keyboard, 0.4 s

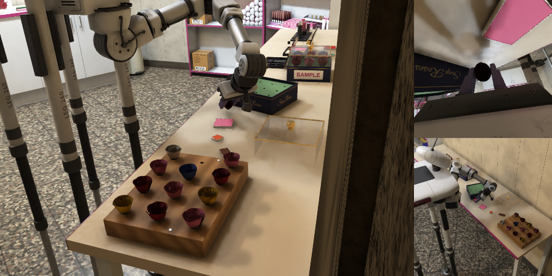R 39 473 1204, -31 72 62, -89 0 -46, 32. Base. Camera 510, -3 44 90, 100 6 0

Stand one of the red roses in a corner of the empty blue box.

> r49 s2 k5 q6 l9 x3
